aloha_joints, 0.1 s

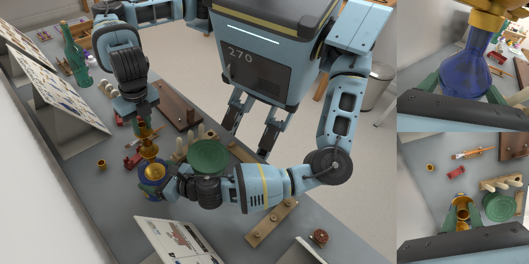R joints 113 28 -84 92 -90 96 166, 522 -115 234, 0 1 -100, -98 19 0, 26. L joints 78 21 -76 73 -54 33 105, 561 -60 90, 13 -93 -34, -99 -14 1, 89. Torso joints 433. Base. Camera 831 309 776, -54 -40 -74, -61 79 2
[1.368, 0.375, -1.328, 1.270, -0.937, 0.571, 1.826, 0.81, 1.980, 0.482, -1.464, 1.607, -1.564, 1.669, 2.893, 0.24, 0.433, 0.000, 0.000, 0.000]

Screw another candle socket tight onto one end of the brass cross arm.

[1.370, 0.375, -1.329, 1.272, -0.938, 0.572, 1.829, 0.71, 1.978, 0.478, -1.464, 1.596, -1.556, 1.674, 2.885, 0.37, 0.433, 0.000, 0.000, 0.000]
